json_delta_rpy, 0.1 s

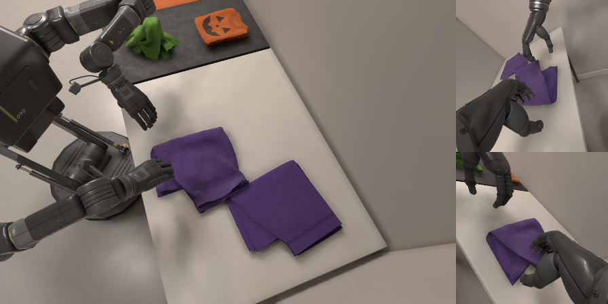R 596 -63 916, -1 14 -99, 39 91 12, 59, tips 15 10 125, 21 84 125, 4 84 126, -13 84 122, -27 86 110. L 460 91 928, 8 -3 -100, -93 35 -9, 53, tips 15 -13 124, 21 -81 125, 4 -81 126, -13 -81 122, -27 -83 109. Base. Camera 894 -234 1682, -14 40 -91, 93 37 2

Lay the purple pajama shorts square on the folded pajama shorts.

{"right": {"position": {"x": -2.4, "y": 4.7, "z": -1.2}, "rotation": {"roll": -0.3, "pitch": -0.2, "yaw": -2.7}}, "left": {"position": {"x": 14.8, "y": 9.4, "z": -0.7}, "rotation": {"roll": -0.2, "pitch": -0.4, "yaw": -2.2}, "grip": 0.56}}
